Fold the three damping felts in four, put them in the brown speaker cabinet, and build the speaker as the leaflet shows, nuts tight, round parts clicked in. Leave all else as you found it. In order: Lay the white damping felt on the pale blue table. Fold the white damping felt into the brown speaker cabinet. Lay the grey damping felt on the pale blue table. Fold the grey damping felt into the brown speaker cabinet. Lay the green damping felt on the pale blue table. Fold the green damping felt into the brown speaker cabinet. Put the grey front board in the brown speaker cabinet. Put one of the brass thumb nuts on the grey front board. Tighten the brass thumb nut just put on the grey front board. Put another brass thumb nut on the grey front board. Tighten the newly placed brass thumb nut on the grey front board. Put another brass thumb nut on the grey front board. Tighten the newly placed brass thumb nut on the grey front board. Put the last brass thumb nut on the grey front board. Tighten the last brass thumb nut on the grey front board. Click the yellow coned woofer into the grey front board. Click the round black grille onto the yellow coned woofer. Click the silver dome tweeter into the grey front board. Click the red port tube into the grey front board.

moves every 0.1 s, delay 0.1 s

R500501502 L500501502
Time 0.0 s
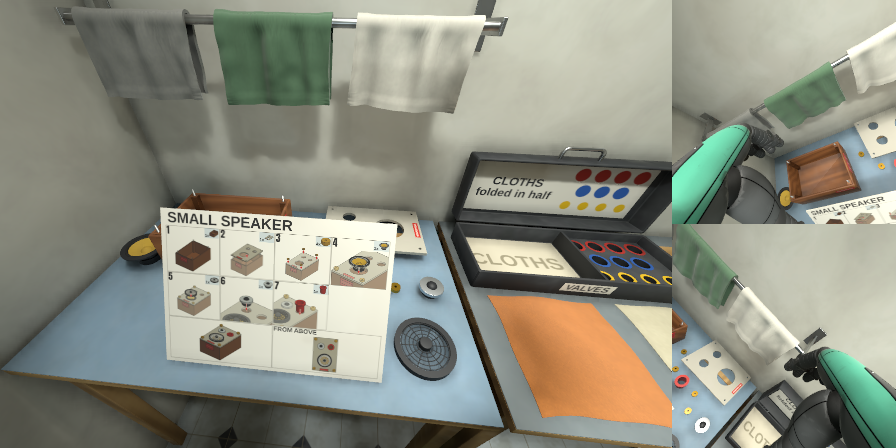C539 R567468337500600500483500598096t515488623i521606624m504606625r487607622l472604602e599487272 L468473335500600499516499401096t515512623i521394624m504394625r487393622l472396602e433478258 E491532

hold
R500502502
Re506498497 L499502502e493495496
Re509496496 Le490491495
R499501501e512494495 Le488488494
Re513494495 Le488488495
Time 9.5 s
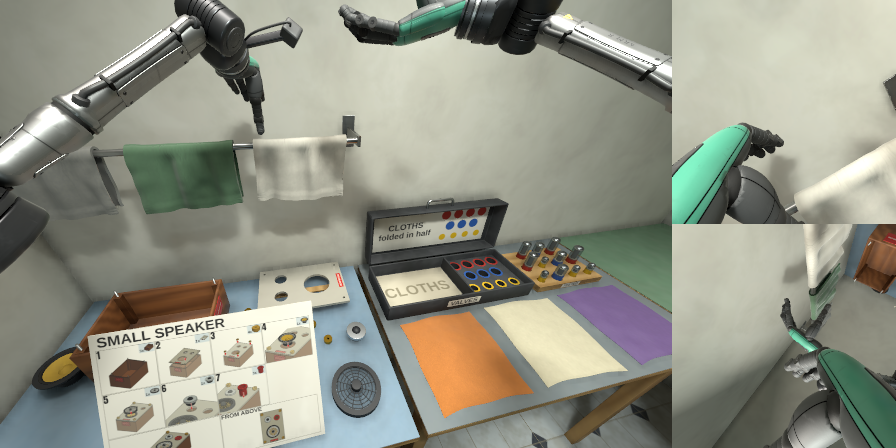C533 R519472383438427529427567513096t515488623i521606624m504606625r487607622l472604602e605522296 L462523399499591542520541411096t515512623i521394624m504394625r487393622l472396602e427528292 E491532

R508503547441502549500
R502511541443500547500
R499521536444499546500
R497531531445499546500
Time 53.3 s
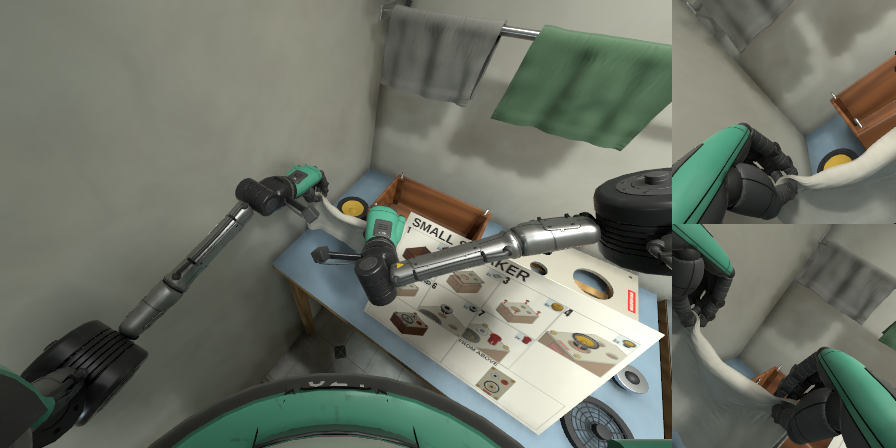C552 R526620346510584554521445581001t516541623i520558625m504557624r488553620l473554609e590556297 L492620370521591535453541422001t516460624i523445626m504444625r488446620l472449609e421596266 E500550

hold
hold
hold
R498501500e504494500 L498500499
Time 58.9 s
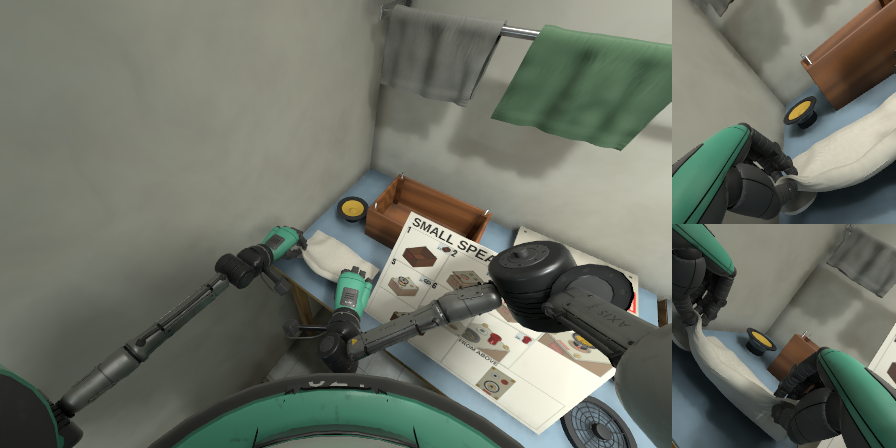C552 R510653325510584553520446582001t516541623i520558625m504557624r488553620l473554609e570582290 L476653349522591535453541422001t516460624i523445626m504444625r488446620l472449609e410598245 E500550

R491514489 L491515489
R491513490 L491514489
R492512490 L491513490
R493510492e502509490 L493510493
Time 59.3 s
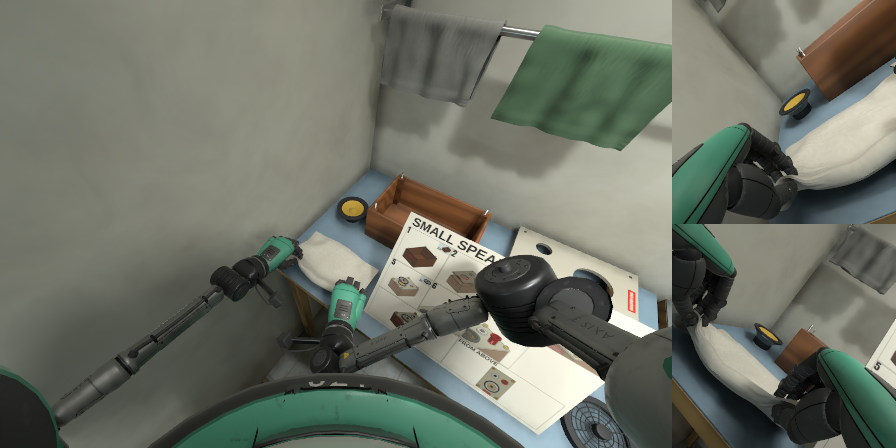C552 R507658320510584553520446582001t516541623i520558625m504557624r488553620l473554609e566586287 L473658345522591535453541422001t516460624i523445626m504444625r488446620l472449609e408597242 E500550

R496507495e505508490 L495507496
R498504498
hold
hold
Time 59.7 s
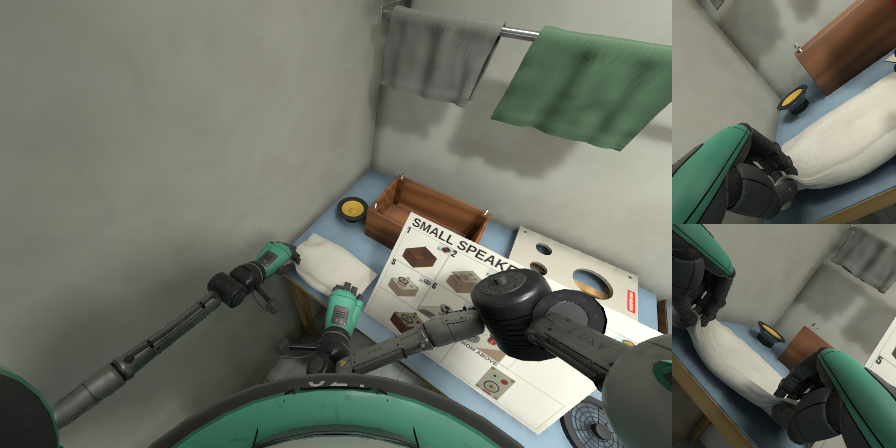C552 R505661318510584553520446582001t516541623i520558625m504557624r488553620l473554609e565590284 L472661343521591535453541422001t516460624i523445626m504444625r488446620l472449609e407596241 E500550

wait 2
Rt503523490
Rt502512495i500493497m500500499r499505501l498506501 Lt501485493i497508496m500501498r500494501l498493501
Rt500492501i501507500m500512501r500511501l498515501 Lt500506500i498491500m500489500r500488502l498486501
Rt499477502i501517501m500517501r500522501l500523500 Lt499521501i499480500m500481500r500478501l499478500
Rt499474502i500518501m500517501l501518499 Lt500525501i499479499m501481500l501480499
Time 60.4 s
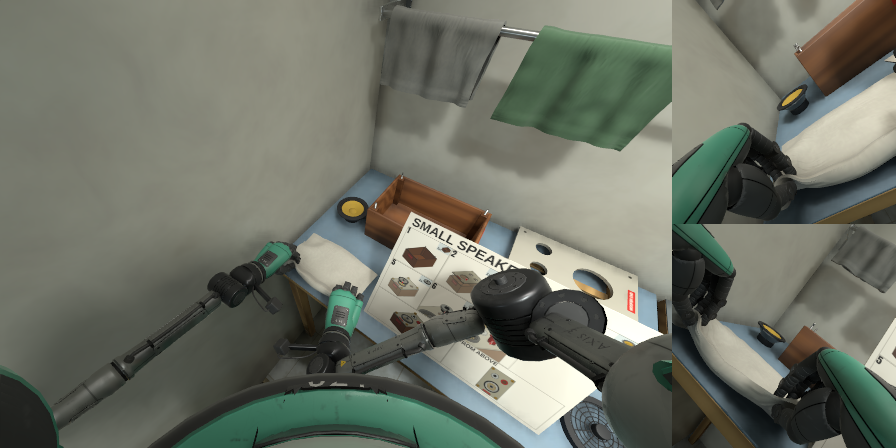C552 R505661318510584553520446582005t516541622i521560625m504560625r488559621l472560610e565589284 L472660343521591535453541422004t515460623i522442626m504440625r488440621l471442610e407596241 E500550

Rt500482501i500512500r500512500 Lm500489500
Rt500493500m500504500l500504499 Lt500507500i500496500l502493499
Rt500499500 Ll501497500
Rl500501500
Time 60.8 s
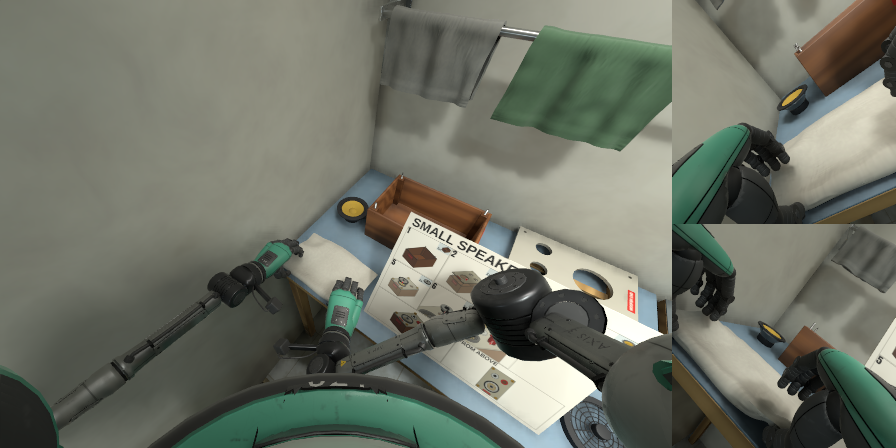C552 R505661318510584553520446582046t515516625i521577626m504577626r488577622l473578609e565589284 L472660343522591535453541422047t515484624i521422625m504423625r488423621l472422609e407596241 E500550

Lt500499500
hold
L499501500
R499501499
R498500499 L499500499
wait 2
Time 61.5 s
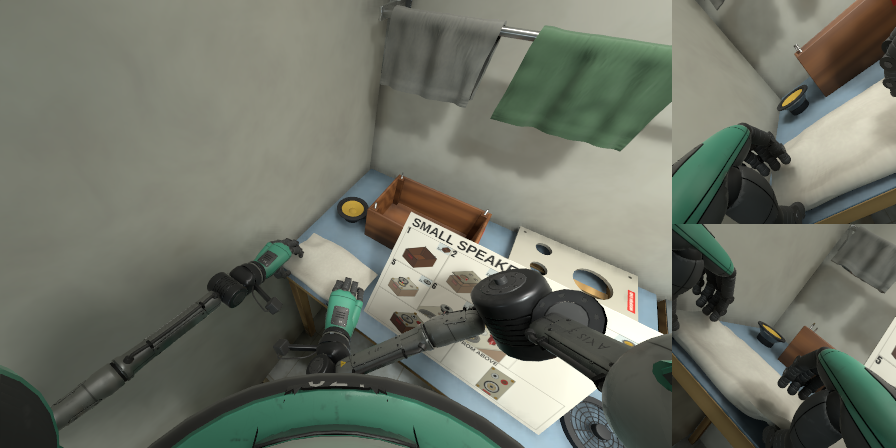C552 R505660318510584553520446582046t515516625i521577625m504577626r488577622l473579609e565589284 L472660343522591535453541422046t515483624i521423626m504423625r488423621l473421609e407596241 E500550

R499500500 L498501500
hold
R499500499 L499500500
hold
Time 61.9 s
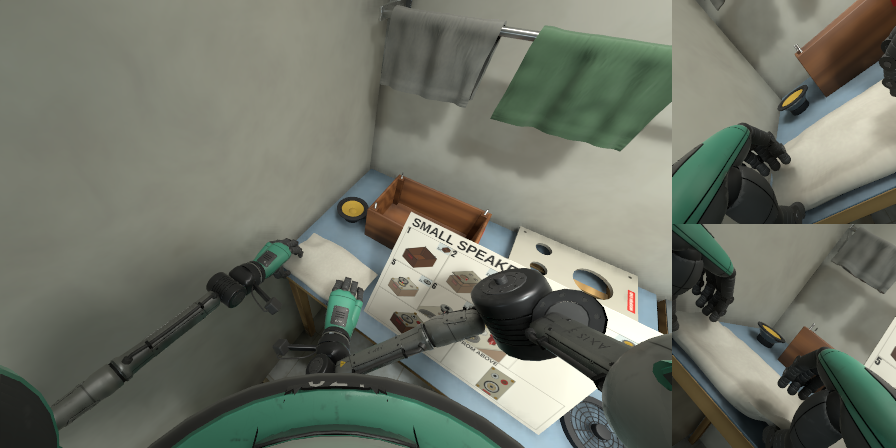C552 R505660318510584553520446582046t515516625i521577625m504577626r488577622l473579609e565589284 L472660343522591535453541422046t515483624i521423626m504423625r488423621l473421609e406596241 E500550

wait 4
R499502500 L499502500
hold
L499502500
hold
hold
R499498498t500495500i500505500m500505500r500505500l500505500 L498498499
R499493495t500493500i500507500m500507500r500507500l500507500 L497493497
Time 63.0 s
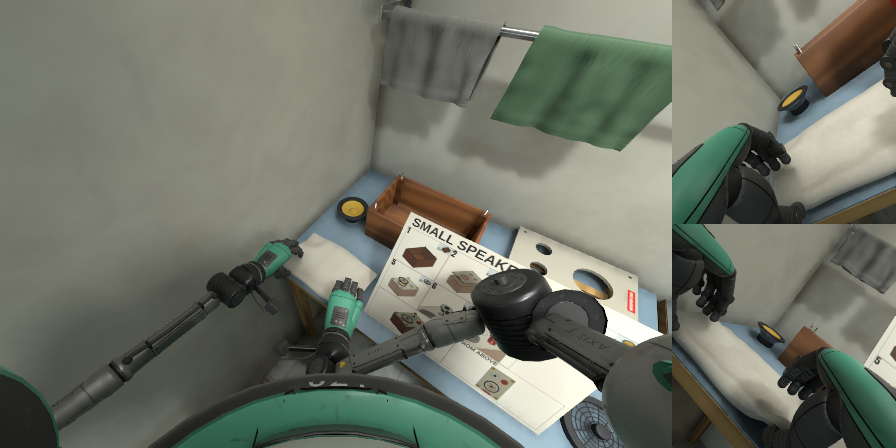C552 R505660318510584553520446582046t515516625i521577625m504577626r488577622l473579609e565590284 L472660343521591535453541422046t515483624i521423626m504423625r488423621l473421609e406596241 E500550

R498486492l500506500 L495486494
R497482489r500503500e512498500 L494481492
R496480490499498500500e517498499 L492480491
R496482495498495500500e519494502 L492484491
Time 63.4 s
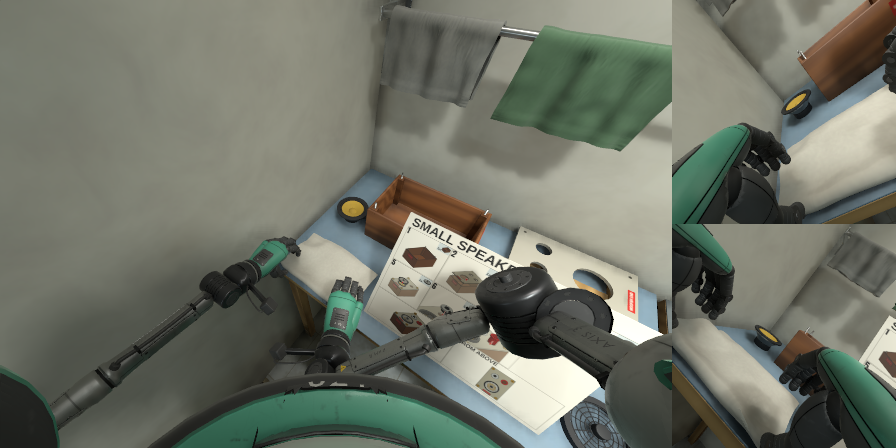C552 R505655315510584553520446582059t515510625i521584625m504584626r488584622l472587609e567589284 L470654340521591535453541422045t515483624i521423626m504423625r488423621l473421609e404595237 E500550

R497484503496491499500 L493490491500499500500
R497487509494489499500 L494496491
R497489511493487499500 L494499491500499500500
R497490512493487499500 L493500491500499500500
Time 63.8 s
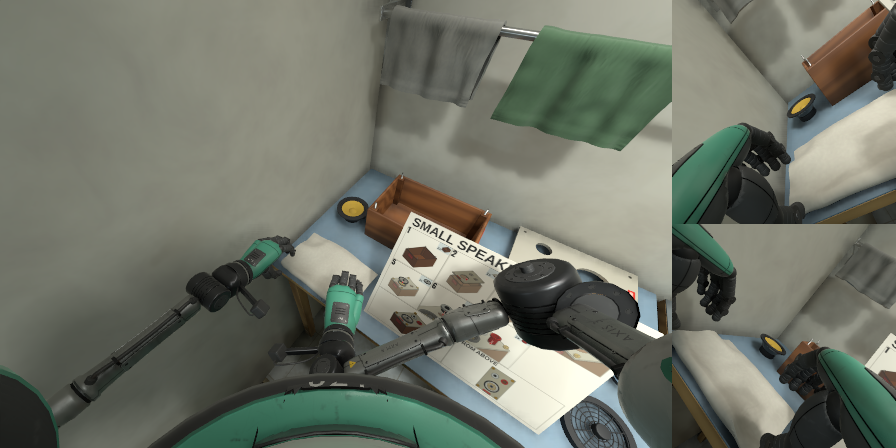C552 R504647315505587549510451586059t515510625i521584625m504584626r488584622l473587609e573585287 L468649337521591535454541421045t515483624i521423626m504423625r488423621l473421609e401593232 E500550

R497490513492486499500 L493500491500498500500
R497490513492486499500 L493501490
R497490513492487499500 L494500491500498500500
R496491513493487499500e522472508 L494500491
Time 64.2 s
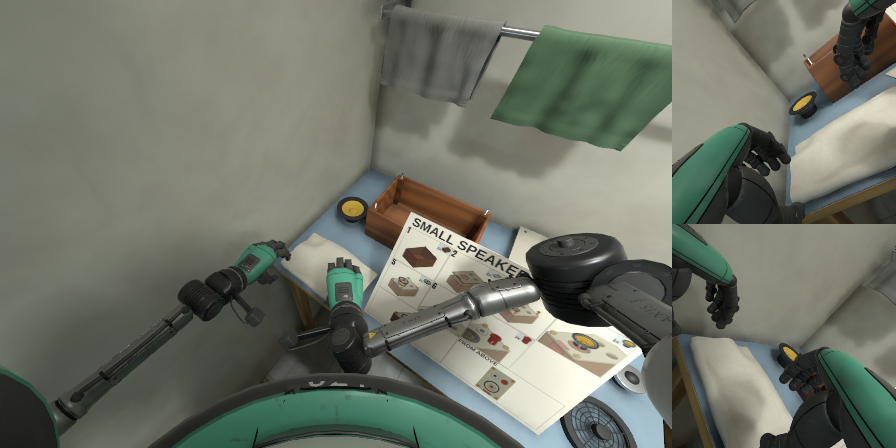C552 R502643319498592540492460591059t515510625i521584625m504584626r488584622l473587609e581576291 L465648333520591536455541420045t515483624i521423626m504423625r488423621l473421609e401592227 E500550

R496493513493486499500e520472507 L494501491500498500500
R496495513493486498500 L494501491
R497499513494486497500 L495502492500498500500
R497502514494486497500 L495502493500498500500
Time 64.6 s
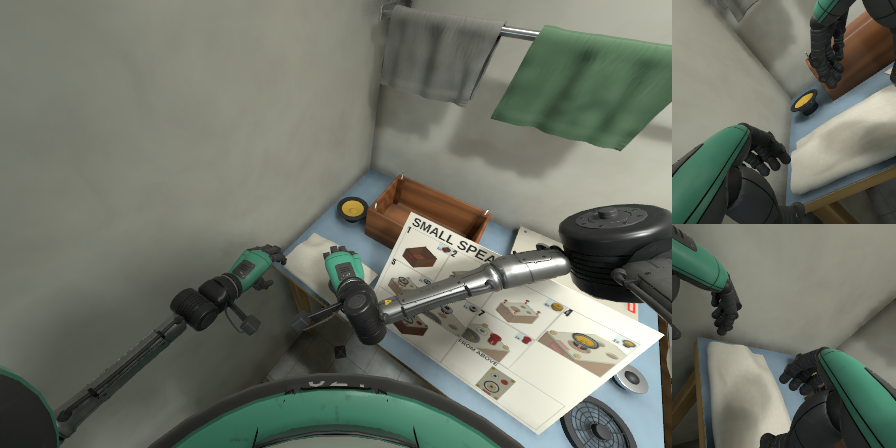C552 R501640324493595529474470592059t515510625i521584625m504584626r488584622l473587609e587566295 L463648329519591536457541419045t515483624i521423626m504423625r488423621l473421609e401591222 E500550

R496504513494486496500 L496503493500497500500
R496503513494486496500 L496503492500497500500
R496503513495486496500e504479506 L496502492
R496503514495486497500e502478506 L496502492500498500500
